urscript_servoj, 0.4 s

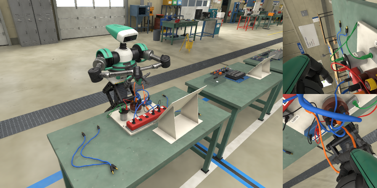R joints 88 44 -71 85 135 -98 137, 440 -65 333, -30 94 -14, -40 -26 -88, 69, tips 15 -11 124, 15 104 124, 6 44 75, -10 40 66, -21 39 59. L joints 92 18 -115 140 -5 -75 29, 312 -114 191, 88 -11 -46, 10 99 -5, 15, tips 15 -26 125, 15 -67 125, 7 -44 74, -10 -41 66, -22 -39 60. Torso joints 284. Base. Camera 1427 -936 917, -67 57 -48, 63 78 4
servoj([1.5338, 0.7673, -1.2447, 1.4838, 2.3476, -1.7171, 2.3959]) # right
rq_move(71) # right
set_thumb([0.015, -0.011, 0.124]) # right
set_index([0.015, 0.104, 0.124]) # right
set_middle([0.006, 0.044, 0.075]) # right
set_ring([-0.010, 0.040, 0.066]) # right
set_little([-0.021, 0.039, 0.059]) # right
servoj([1.6059, 0.3059, -2.0053, 2.4445, -0.0854, -1.3148, 0.5123]) # left
rq_move(216) # left
set_thumb([0.015, -0.026, 0.125]) # left
set_index([0.015, -0.067, 0.125]) # left
set_middle([0.007, -0.044, 0.074]) # left
set_ring([-0.010, -0.041, 0.066]) # left
set_little([-0.022, -0.039, 0.060]) # left
set_torso([0.284])
set_base([0.000, 0.000, 0.0000])

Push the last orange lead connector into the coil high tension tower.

servoj([1.6553, 0.5458, -1.3151, 1.2504, 2.1354, -1.9001, 2.2124]) # right
rq_move(145) # right
set_thumb([0.015, 0.009, 0.124]) # right
set_index([0.015, 0.082, 0.125]) # right
set_middle([0.006, 0.044, 0.074]) # right
set_little([-0.021, 0.039, 0.060]) # right
servoj([1.6049, 0.3033, -2.0051, 2.4439, -0.0852, -1.3172, 0.5117]) # left
set_little([-0.021, -0.039, 0.059]) # left
